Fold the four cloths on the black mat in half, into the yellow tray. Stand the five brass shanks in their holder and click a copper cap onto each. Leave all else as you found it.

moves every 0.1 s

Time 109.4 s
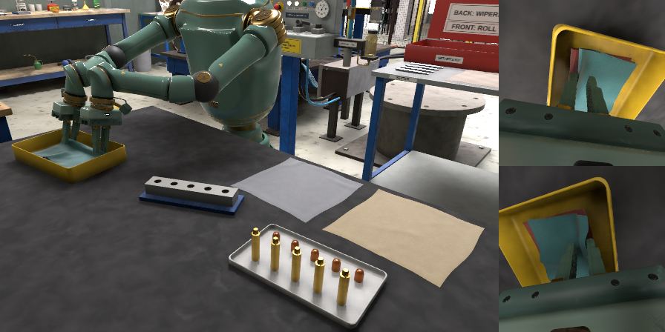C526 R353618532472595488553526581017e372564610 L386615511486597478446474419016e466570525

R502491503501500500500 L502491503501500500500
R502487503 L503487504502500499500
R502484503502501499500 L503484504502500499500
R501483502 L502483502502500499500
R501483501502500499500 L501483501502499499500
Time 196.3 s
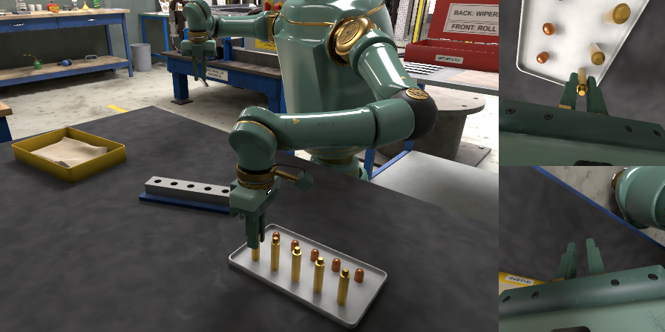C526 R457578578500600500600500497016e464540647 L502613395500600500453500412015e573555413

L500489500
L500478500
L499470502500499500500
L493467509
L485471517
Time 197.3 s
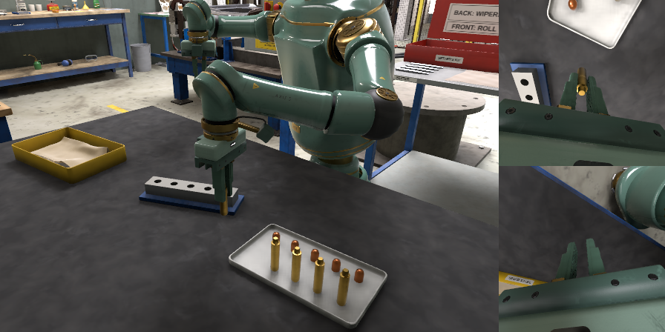C526 R457578578500600500600500497016e464540647 L485597414500600500453500412015e558555414

L470500533
L469500533
L469499533
L469499533
L470499533
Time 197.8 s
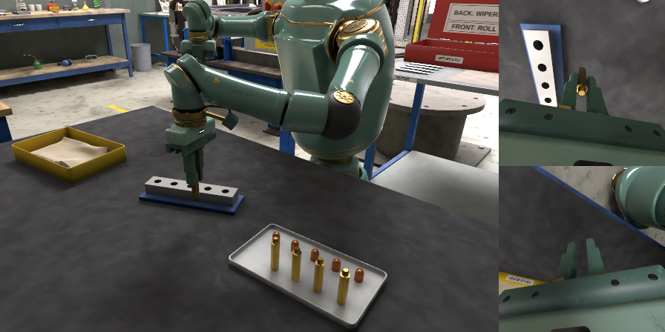C526 R457578578500600500600500497016e464540647 L468597431500600499453500412015e541557419

L470499533
L470499533e467504520
L469499533
L469499533
L469499532
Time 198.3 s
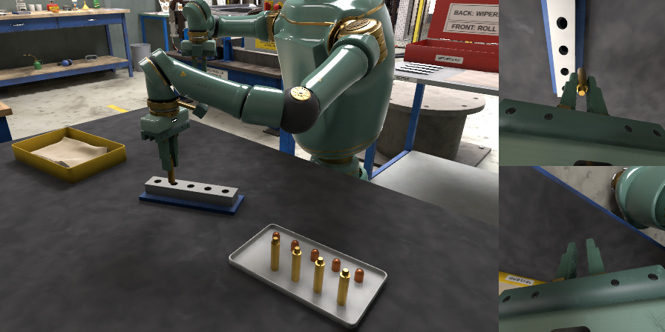C526 R457578578500600500600500497016e464540647 L452597448500600499453500412015e523558430

L471500532
L474503528
L480507522
L489509512
L496509505
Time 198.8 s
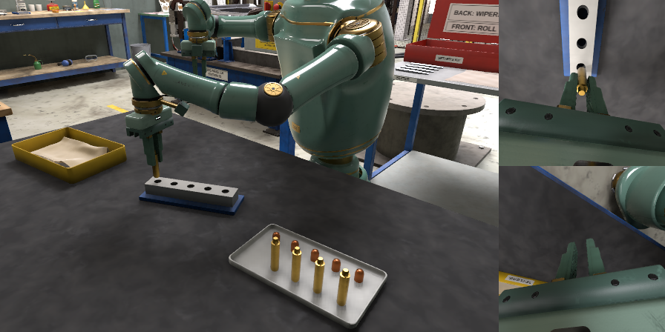C526 R457578578500600500600500497016e464540647 L442601459500600499453499412015e511558441

L500505500
hold
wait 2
L501500500
L502502501
L502503502
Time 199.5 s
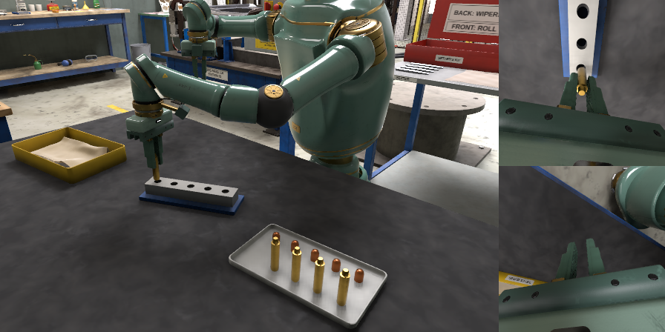C526 R457578578500600500600500497016e464540647 L442602459500600499453499412015e512560442

L502504501
L501505500
L501505500
L500505500
L500504500
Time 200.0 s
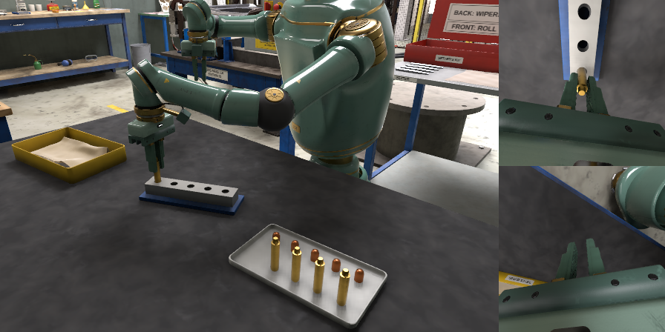C526 R457578578500600500600500497016e464540647 L442605460500600499453499412015e512561442

L501505500
L501505500
L501505500
L500504500
L500505501
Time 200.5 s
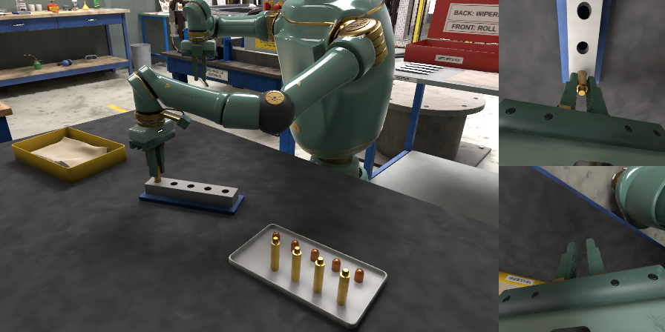C526 R457578578500600500600500497016e464540647 L442608459500600499453499412015e513563442

L500505501
L501505500
L501505499
L501504500
L501499500
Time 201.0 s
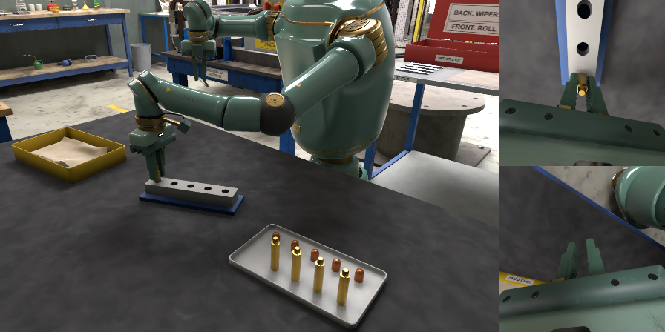C526 R457578578500600500600500497016e464540647 L442610460500600500453499412015e513564443

hold
hold
hold
hold
hold
L500499500500500500517
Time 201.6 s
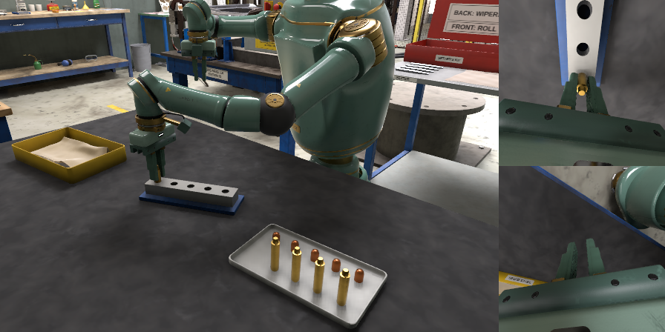C526 R457578578500600500600500497016e464540647 L442610459500600500453500412019e513564443

hold
hold
hold
L501495501
L501489501
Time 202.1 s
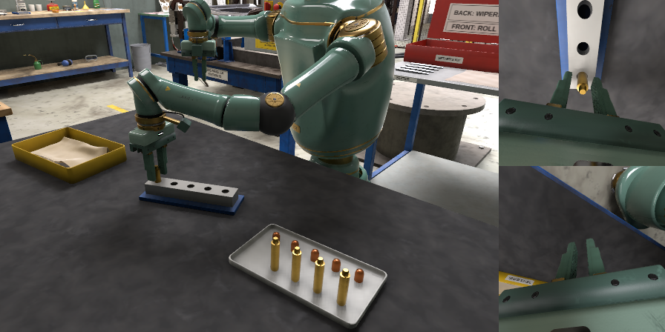C526 R457578578500600500600500497016e464540647 L442609460500600500453500412032e513564443

L501478500
L502470498501500500500
L510470490
L520476481
L527486473
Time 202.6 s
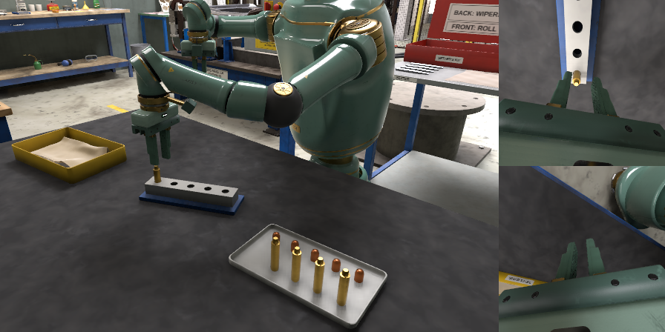C526 R457578578500600500600500497016e464540647 L448596454499600500453500412032e515557436

L531494469
L533499467
L533500466
L533500466
L533500467500500499500e534501482
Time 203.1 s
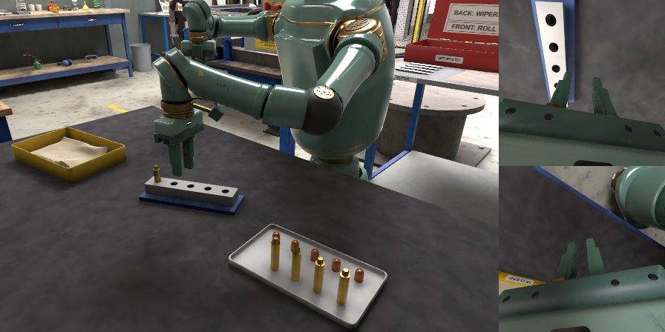C526 R457578578500600500600500497016e464540647 L464596437499600500453500412032e533556423

L534499467e534501484
L533499467
L533499467
L533500467
L533500467
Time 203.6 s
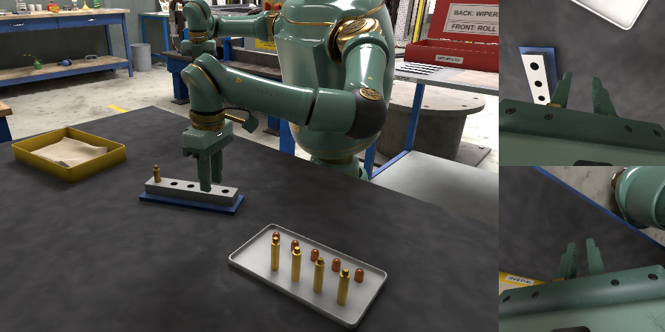C526 R457578578500600500600500497016e464540647 L481596419500600500453500412032e551555416

L532499467
L533499467
L533499467
L532499467
L532499467
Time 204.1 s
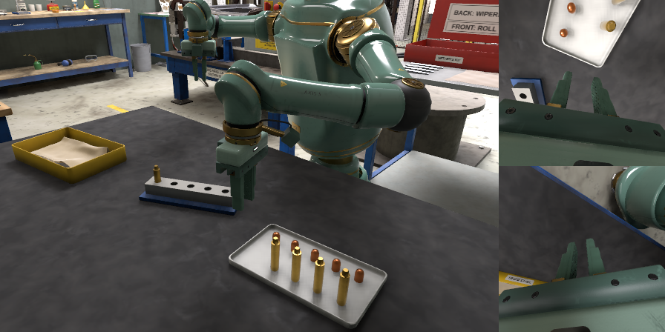C526 R457578578500600500600500497016e464540647 L498596402500600501453501412032e568550412

L532499467
L531501468
L525513474499501500500
L518526482
L509534491
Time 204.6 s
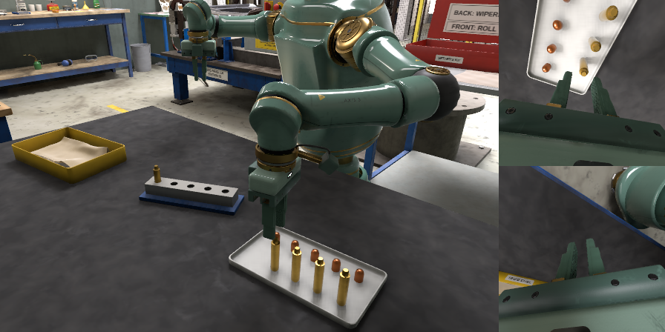C526 R457578578500600500600500497016e464540647 L510603389500600500453500412032e579545412

L503533497
L501524500
L500515500
L500507500
hold
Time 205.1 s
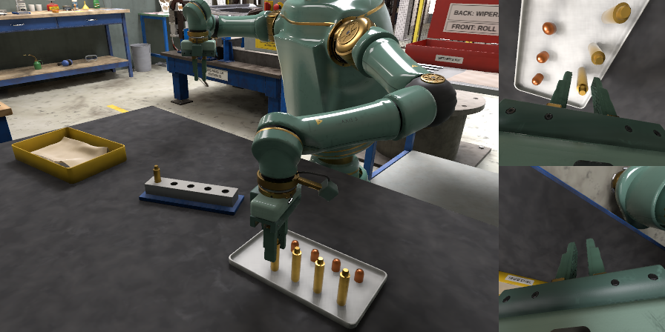C526 R457578578500600500600500497016e464540647 L511613388500600500453500412032e579549413

hold
hold
L500499500500500500468
hold
hold
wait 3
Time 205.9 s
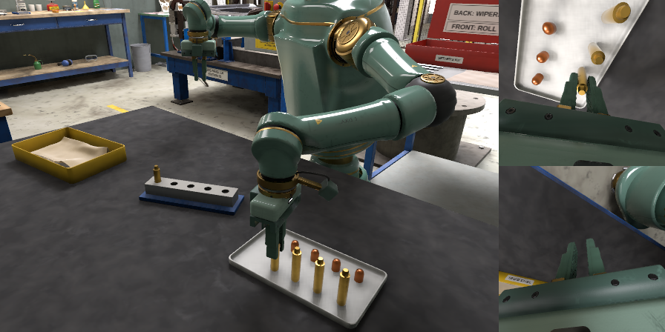C526 R457578578500600500600500497016e464540647 L511613388500600500453500412015e579549413

L501495501
L501488501
L501478500
L499470502
L492467510500499500500
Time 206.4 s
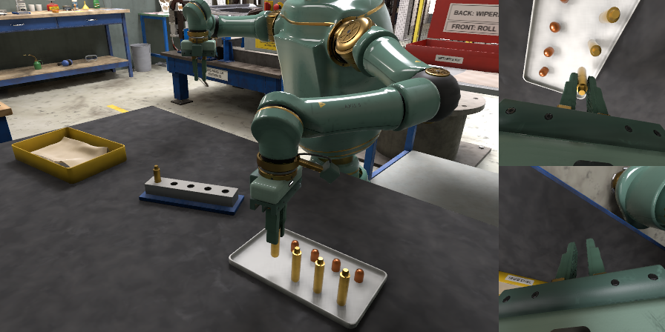C526 R457578578500600500600500497016e464540647 L510603389500600500453500412015e580546412

L485471519
L478483527
L473493532
L470499535
L470500536
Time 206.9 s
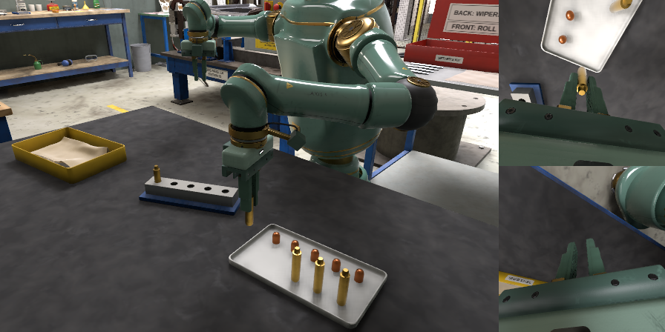C526 R457578578500600500600500497016e464540647 L497597404500600500454500411015e571550412

L470500536
L471499535
L470499535
L471500535
L471500535501500500500
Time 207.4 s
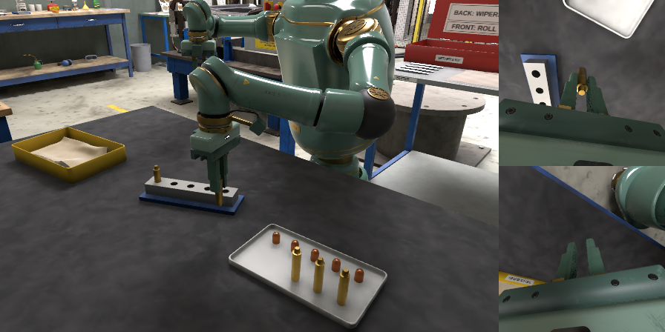C526 R457578578500600500600500497016e464540647 L482597423500600499453500412015e555555415

L471500535
L470499535
L470499535
L471499535e466506517
L471499535
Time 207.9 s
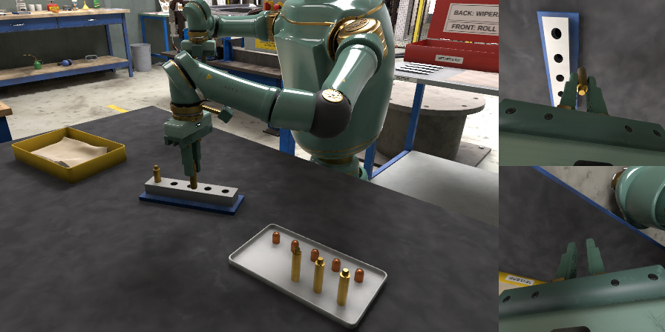C526 R457578578500600500600500497016e464540647 L466597441501600500453501412015e536557421

L471499535500500501500
L471500534
L475504530
L481507524
L490509513
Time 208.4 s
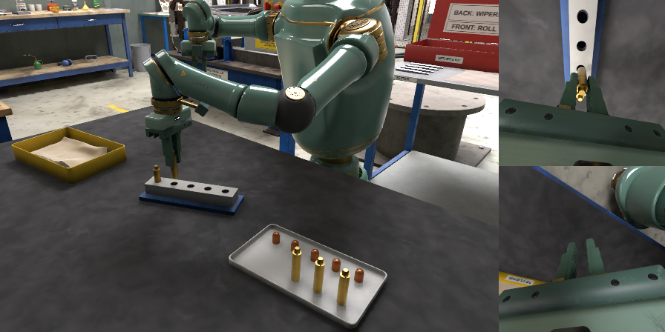C526 R457578578500600500600500497016e464540647 L453599456500600500453500412015e521559432

L497510504
hold
L501502500
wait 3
L500500500
L500502500
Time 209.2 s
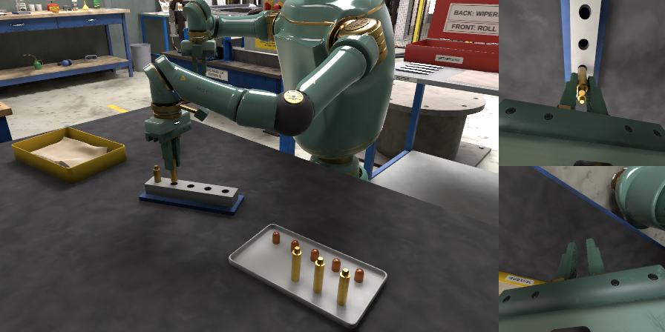C526 R457578578500600500600500497016e464540647 L453602456500600500453500412015e521561433

L500504500
L500504500
L500504500
L501505500
L501505500
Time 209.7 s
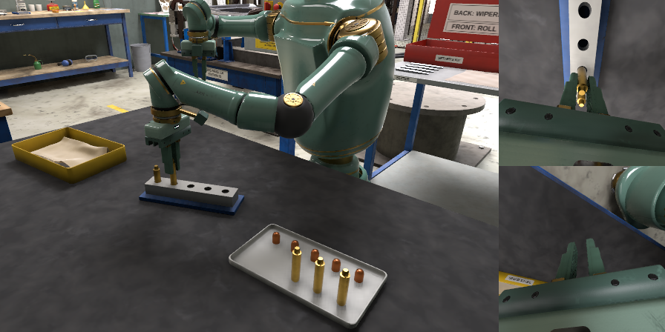C526 R457578578500600500600500497016e464540647 L453605456500600500453500412015e521562433

L501505500
L500505500
L500505500
L500504501
L501504500e501507503
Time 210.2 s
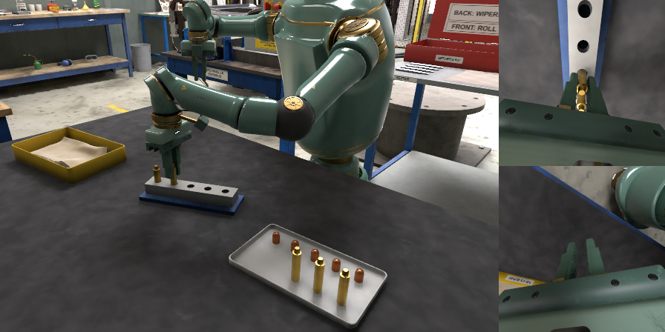C526 R457578578500600500600500497016e464540647 L453608456500600500453500412015e521564434

L501505500e501507503
L501505500
L501505500
L501504500
L500502500
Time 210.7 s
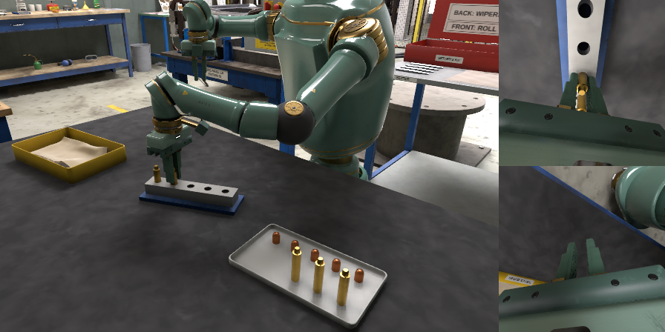C526 R457578578500600500600500497016e464539647 L453610456500600500453500411015e522566435

L500499500
hold
hold
hold
hold
hold
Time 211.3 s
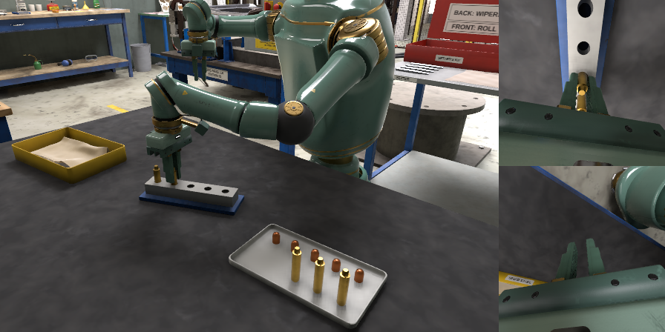C526 R457578578500600500600500497016e464540647 L453610456500600500453500412015e522566435

L501499500500500500517
hold
hold
L500500500
hold
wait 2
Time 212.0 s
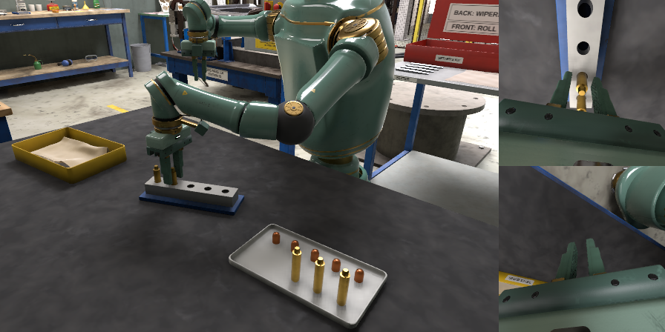C526 R457578578500600500600500497016e464540647 L453610456500600500453500411032e522566435

L501494500
L501488500
L500478500
L502470499
L510469491
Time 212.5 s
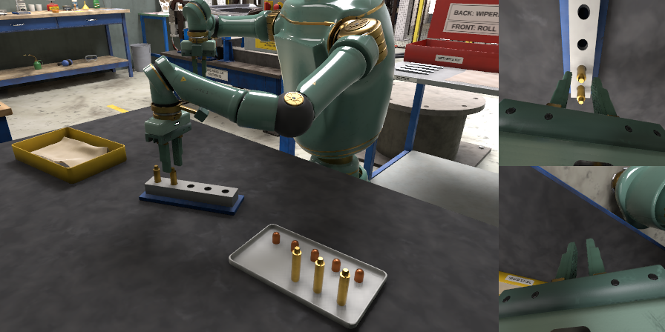C526 R457578578500600500600500497016e464540647 L453600456500600500453500412032e521561433

L519475481
L526486472
L530495467
L532499465
L533499465e535500482
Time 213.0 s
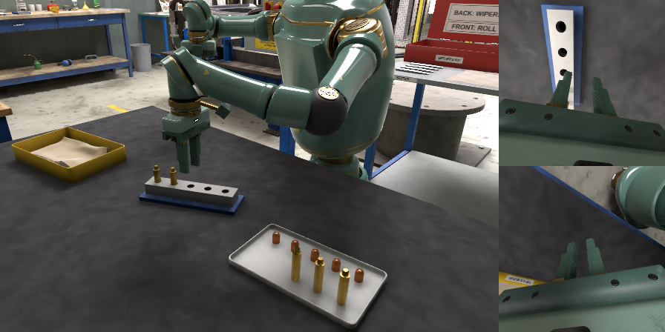C526 R457578578500600500600500497016e464540647 L467595440500600500453500412032e535556422

L532499465e535500485
L532500465e535498486
L532500465e535495488
L532500465e535494489
L532499465e534493491
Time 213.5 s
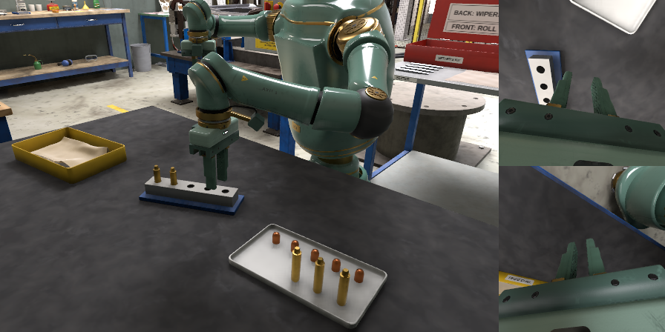C526 R457578578500600500600500497016e464539647 L484596421500600500453500412032e554555415

L532499465
L532499465
L532499465499500500500
L531499465
L531499465
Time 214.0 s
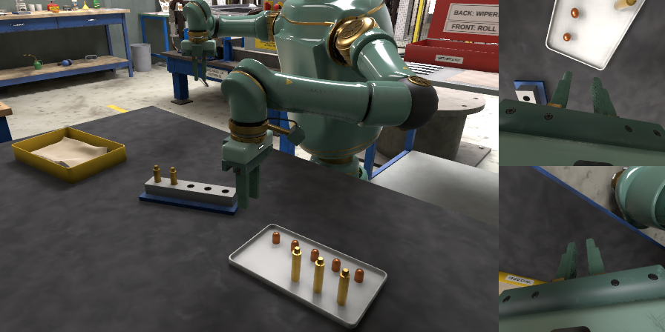C526 R457578578500600500600500497016e464540647 L500596403500600500453500412032e571550412

L532499466
L532499465
L532499465
L530501467
L525513473
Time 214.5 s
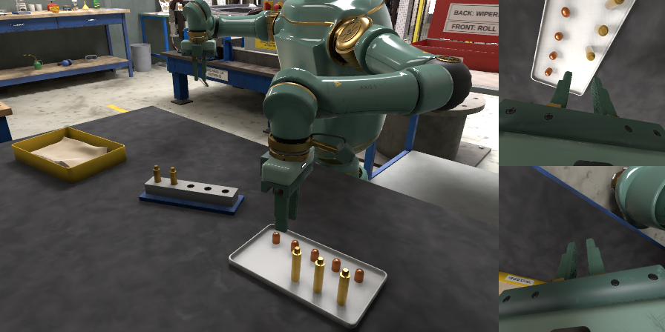C526 R457578578500600500600500497016e464540647 L516596385499600500454500411032e583541412

L518526481499501499500
L509533490
L503533496
L501525500
L500515501
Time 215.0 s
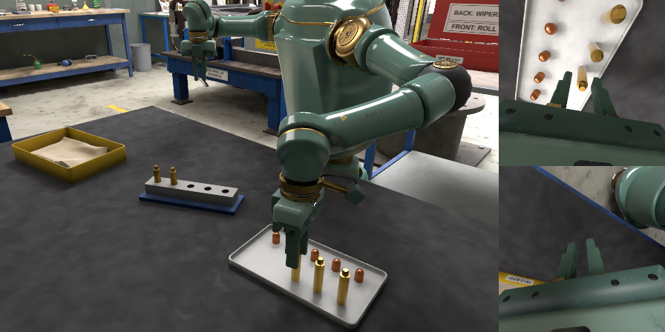C526 R457578578500600500600500497016e464540647 L519612381500600500453500412032e584543413

L500506500
L500502500
hold
hold
L500499500500500500468
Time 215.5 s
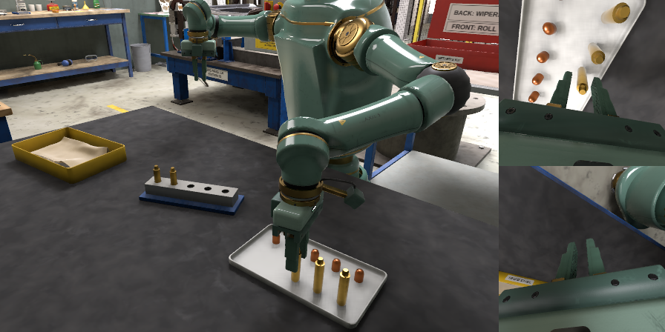C526 R457578578500600500600500497016e464540647 L519613381500600500453500412032e584544413

hold
hold
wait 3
L501495501
L501488501
L500477501
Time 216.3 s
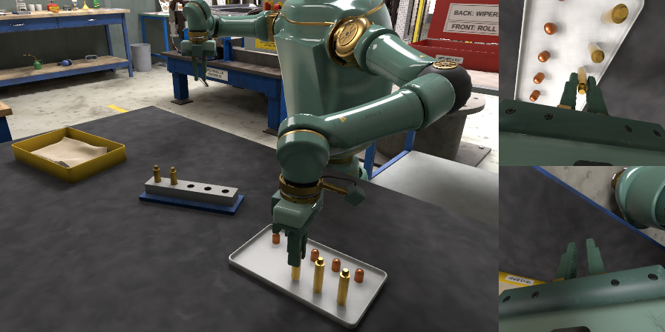C526 R457578578500600500600500497016e464540647 L519611381500600500453500412015e584543413

L499469502500499501500
L492468511
L485472521
L477484530
L474494534501500500500
